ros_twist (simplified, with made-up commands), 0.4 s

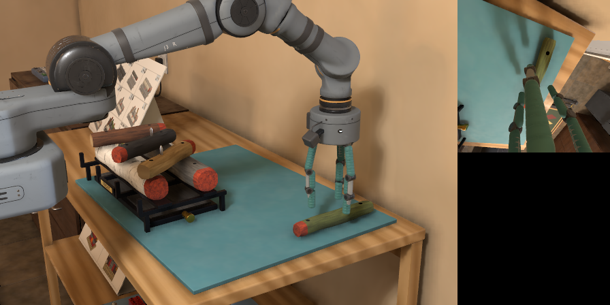R 697 -59 60, 0 0 -100, 89 -45 0, 70. Base. Camera -38 -947 562, 46 83 -32, 87 -49 -2

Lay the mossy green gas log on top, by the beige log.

twist: {linear: {x: 0.002, y: 0.001, z: -0.075}, angular: {x: 0.00, y: 0.00, z: 0.00}}
gripper: {position: 0.029}
cmd_vel: {linear: {x: 0.000, y: 0.000}, angular: {z: 0.000}}
